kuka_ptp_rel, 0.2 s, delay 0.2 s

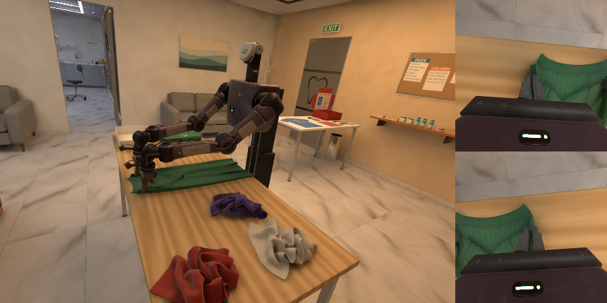R joints 45 -6 -8 42 -17 -76 27, 675 -93 817, 16 7 -99, 0 -100 -7, 6. L joints 45 -6 -9 41 -18 -76 28, 674 86 817, 15 -7 -99, -1 -100 7, 4. Torso joints 765. Base. Camera 834 1058 1423, -50 -79 -36, -86 50 11

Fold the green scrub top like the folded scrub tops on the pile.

R: PTP_REL {A1 -1.60, A2 0.30, A3 -0.68, A4 3.51, A5 -0.16, A6 -0.99, A7 0.55}
R: GRIP(6.8)
L: PTP_REL {A1 -1.15, A2 0.25, A3 -0.55, A4 2.82, A5 -0.18, A6 -1.10, A7 0.48}
L: GRIP(0.9)
